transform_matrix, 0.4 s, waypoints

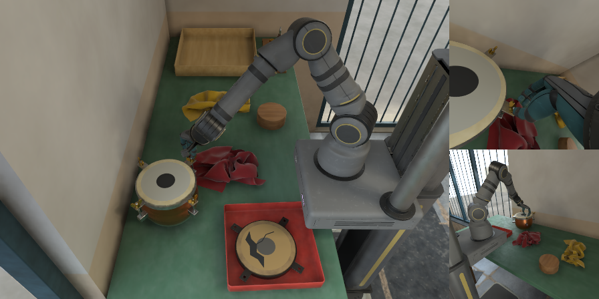R 511 -35 179, 0 0 -100, 59 -81 0, 14, tips 13 26 104, 17 53 106, 3 52 105. Base. Camera 392 672 945, 1 -69 -73, -100 -1 0
matrix: 0.811 0.585 -0.001 0.511 0.585 -0.811 -0.001 -0.035 -0.001 0.000 -1.000 0.179; gripper: 0.014; thumb: 0.013 0.026 0.104; index: 0.017 0.053 0.106; middle: 0.003 0.052 0.105
base: 0.000 0.000 0.000

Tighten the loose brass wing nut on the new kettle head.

matrix: 0.013 1.000 -0.007 0.501 1.000 -0.013 0.006 -0.032 0.006 -0.007 -1.000 0.178; thumb: 0.013 0.027 0.104; middle: 0.003 0.052 0.104
